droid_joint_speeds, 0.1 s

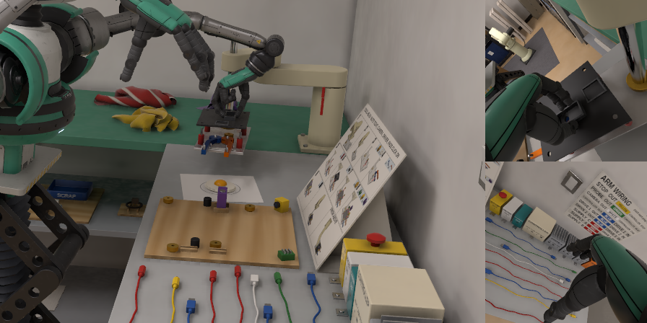R joints 12 98 35 94 98 -95 9, 393 -472 456, 0 0 -100, 100 0 0, 96, tips 15 -12 123, 21 106 124, 4 106 125, -13 107 122, -28 104 102. L joints 117 54 -130 62 -68 115 -1, 434 486 164, 1 -1 -100, 100 -2 1, 23, tips 15 -29 124, 23 -67 125, 6 -67 125, -10 -43 56, -22 -42 51. Torso joints 292. Base. Camera 566 -1638 713, -4 95 -31, 99 7 8

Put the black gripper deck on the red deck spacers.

[0.01, -0.01, 0.00, 0.00, -0.01, -0.01, 0.00, 0.00, 0.000, 0.000, 0.000, 0.000, 0.000, 0.000, 0.000, 0.000, 0.000, 0.000, 0.000, 0.000, 0.000, 0.000, 0.000, 0.00, 0.01, 0.00, 0.00, -0.01, -0.01, -0.01, 0.92, 0.000, 0.000, 0.000, 0.000, 0.000, 0.000, 0.000, 0.000, 0.000, 0.000, 0.000, 0.000, 0.000, 0.000, 0.000, 0.000, 0.000, 0.000, 0.00]
